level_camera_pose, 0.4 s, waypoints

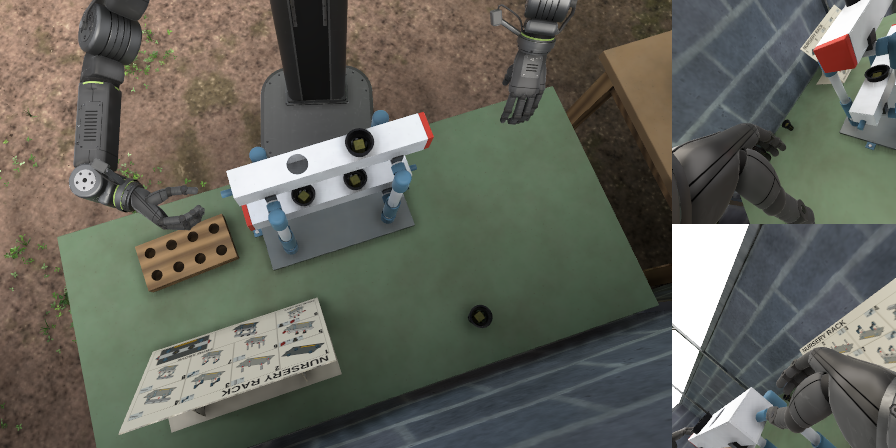R -269 866 264, 95 0 31, 31 0 -95, 24, tips 12 21 105, 18 58 105, 4 57 106, -10 58 102, -23 60 92. L 344 888 485, 0 100 0, 9 0 100, 73, tips 13 3 105, 18 -81 106, 3 -83 105, -11 -83 102, -24 -82 89. Base. Camera 1215, 0 97 25, 100 0 0
R433717316595500531531500405024t500500500i500500500m500500500r500500500l500500500 L586722371500600500509500600073t500500500i500500500m500500500r500500500l500500500 B500500500

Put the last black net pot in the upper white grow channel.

R433717316595501530530499405024i500499500m500499499r500501500l500500501 L586722371500600500509500600074t500501500r500501500l501499500 B560542450
